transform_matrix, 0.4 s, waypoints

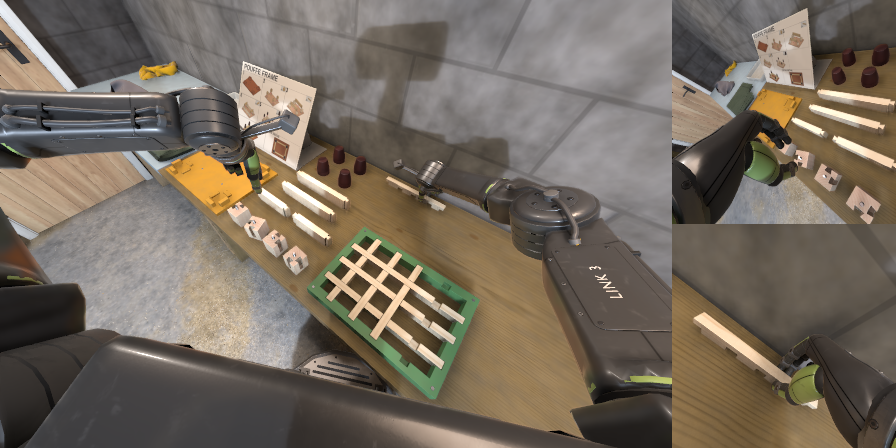R 708 -186 24, 8 -4 -100, 90 -43 9, 13, tips 16 33 125, 21 61 126, 4 60 125, -10 40 66, -21 39 59. L 440 264 254, 0 0 -100, -87 -50 0, 28, tips 15 -25 125, 23 -68 126, 6 -68 126, -10 -40 66, -22 -39 60. Base. Camera 97 15 601, 59 11 -80, 19 -98 0
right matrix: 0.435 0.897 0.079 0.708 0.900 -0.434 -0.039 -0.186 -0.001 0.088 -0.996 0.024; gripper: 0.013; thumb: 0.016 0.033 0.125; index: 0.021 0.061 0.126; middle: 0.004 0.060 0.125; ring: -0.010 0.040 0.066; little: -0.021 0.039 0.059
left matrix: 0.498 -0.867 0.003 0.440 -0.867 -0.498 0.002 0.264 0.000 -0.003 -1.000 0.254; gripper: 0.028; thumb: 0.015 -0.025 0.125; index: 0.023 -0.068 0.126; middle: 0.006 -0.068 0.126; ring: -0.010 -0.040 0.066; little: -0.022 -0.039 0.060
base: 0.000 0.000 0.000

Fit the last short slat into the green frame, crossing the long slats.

right matrix: 0.435 0.897 0.080 0.700 0.900 -0.434 -0.040 -0.182 -0.001 0.089 -0.996 0.063; gripper: 0.000; thumb: 0.014 0.044 0.122; index: 0.022 0.058 0.124; middle: 0.004 0.061 0.125; ring: -0.011 0.040 0.066
left thumb: 0.016 -0.025 0.125; middle: 0.007 -0.068 0.125; little: -0.021 -0.039 0.060
